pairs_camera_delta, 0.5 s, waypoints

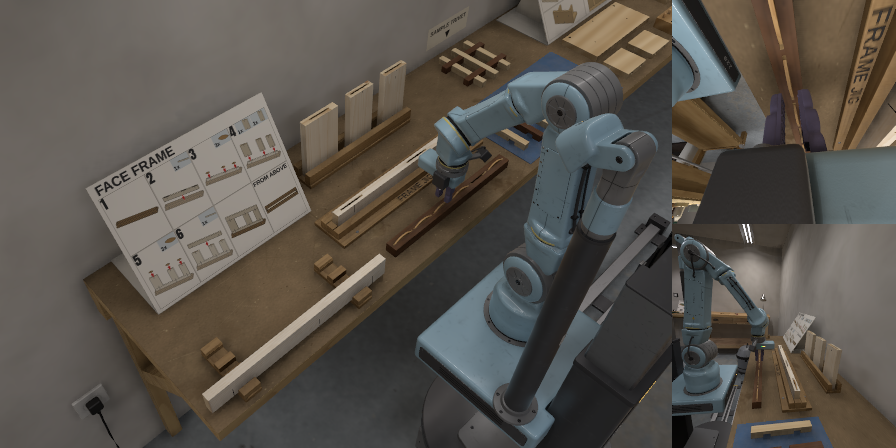R 250 -64 1488, 0 65 76, -69 -55 47, 14. Base. Camera 1158, 0 -65 -76

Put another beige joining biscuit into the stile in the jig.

position x=-3 y=+15 z=+21 rotation rx=+0.0 ry=+0.0 rz=+0.0 | base forward=+0 left=+0 turn_left=+0.0
